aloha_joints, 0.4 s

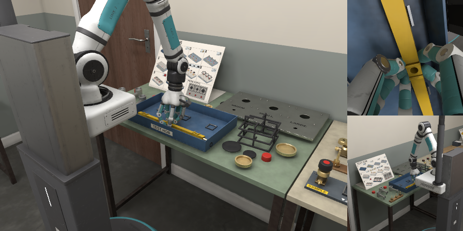R joints 12 29 131 -5 31 -116, 378 -76 36, -21 0 -98, -32 94 7, 16, tips 0 -8 146, 30 -2 145, 22 21 145, -6 8 147, -2 -1 145. Torso joints 695. Base. Camera -418 -760 632, 68 57 -47, 63 -77 -3
[0.202, 0.510, 2.294, -0.087, 0.544, -2.031, 0.10, 0.000, -0.008, 0.146, 0.030, -0.002, 0.145, 0.022, 0.021, 0.145, -0.006, 0.008, 0.147, -0.002, -0.001, 0.145, 0.695, 0.000, 0.000, 0.000]

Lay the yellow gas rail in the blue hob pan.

[0.196, 0.531, 2.290, -0.087, 0.528, -2.023, 0.09, 0.000, 0.016, 0.129, -0.005, 0.002, 0.125, -0.002, -0.003, 0.125, 0.016, -0.021, 0.117, 0.027, 0.009, 0.117, 0.695, 0.000, 0.000, 0.000]
